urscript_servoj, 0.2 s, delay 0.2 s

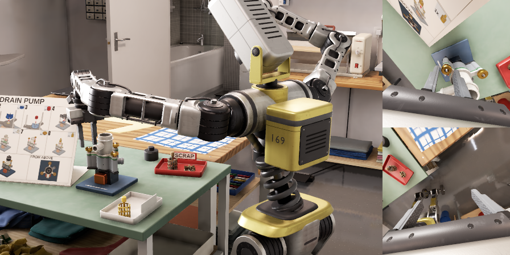R joints 145 62 -112 95 -63 115 -146, 370 -350 359, 0 0 -100, 0 -100 0, 110. L joints 99 36 -99 61 -79 91 8, 563 278 151, -3 -3 -100, -27 -96 4, 31. Torso joints 444. Base. Camera -959 1225 704, 71 -65 -27, -68 -73 0
servoj([2.5269, 1.0900, -1.9596, 1.6573, -1.0955, 2.0015, -2.5537]) # right
rq_move(0) # right
servoj([1.7303, 0.6361, -1.7297, 1.0621, -1.3826, 1.5951, 0.1423]) # left
rq_move(183) # left
set_torso([0.444])
set_base([0.000, 0.000, 0.0000])

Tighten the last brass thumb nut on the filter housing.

servoj([2.5269, 1.0911, -1.9597, 1.6584, -1.0957, 2.0012, -2.5535]) # right
servoj([1.7234, 0.6366, -1.7760, 1.0785, -1.3666, 1.5500, 0.9930]) # left
set_base([0.000, 0.000, -0.0002])
